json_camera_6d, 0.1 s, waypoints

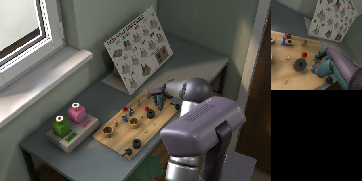R 112 75 1891, 1 74 67, -29 -64 71, 22, tips 15 28 124, 24 65 126, 6 66 125, -10 40 66, -22 39 59. Base. Camera 1354, -1 -74 -67
{"arm": {"position": [0.112, 0.075, 1.891], "rotation": [-0.957, 0.199, -0.210, -0.289, -0.639, 0.712], "gripper": 0.022, "thumb": [0.015, 0.028, 0.124], "index": [0.024, 0.065, 0.126], "middle": [0.006, 0.066, 0.125], "ring": [-0.010, 0.040, 0.066], "little": [-0.022, 0.039, 0.059]}, "base": [0.000, 0.000, 0.000]}

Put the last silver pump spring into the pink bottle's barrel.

{"arm": {"position": [0.112, 0.075, 1.891], "rotation": [-0.955, 0.203, -0.218, -0.298, -0.632, 0.715], "gripper": 0.020, "thumb": [0.015, 0.031, 0.124], "index": [0.024, 0.062, 0.126], "middle": [0.006, 0.063, 0.125], "ring": [-0.010, 0.041, 0.065], "little": [-0.021, 0.039, 0.059]}, "base": [0.001, 0.000, 0.000]}
